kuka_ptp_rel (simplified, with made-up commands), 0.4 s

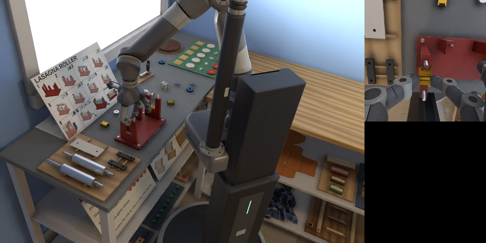R joints -32 13 34 126 -29 51 112, 259 365 999, 5 -1 -100, 66 -75 4, 14, tips 0 -21 174, 30 96 176, 0 16 177, -30 95 176. Torso joints 778. Base. Camera -822 657 1870, 71 -35 -62, -38 -92 8

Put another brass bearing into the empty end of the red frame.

PTP_REL {A1 -3.05, A2 5.31, A3 -2.75, A4 1.54, A5 -3.72, A6 -6.73, A7 7.14}
GRIP(0.4)
